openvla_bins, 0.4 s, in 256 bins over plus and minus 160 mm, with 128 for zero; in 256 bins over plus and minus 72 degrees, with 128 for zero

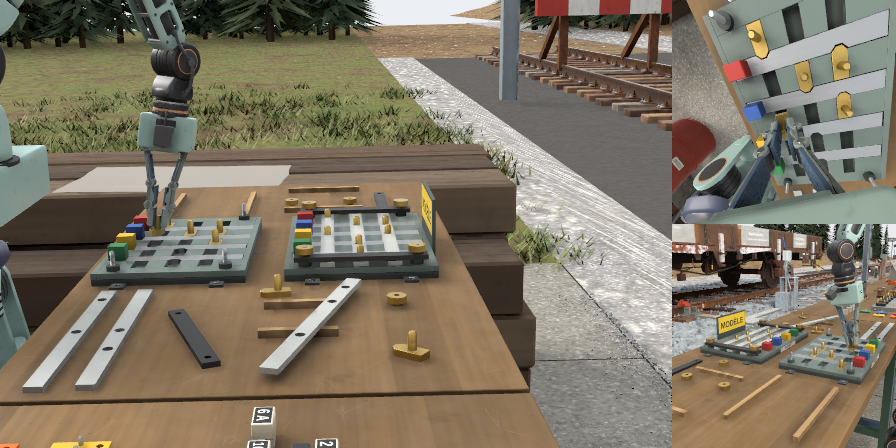R -322 -16 1653, -13 98 13, 99 13 3, 11. Base. Camera 439, -2 -97 -24

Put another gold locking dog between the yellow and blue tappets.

124 131 127 128 128 128 0 128 128 128
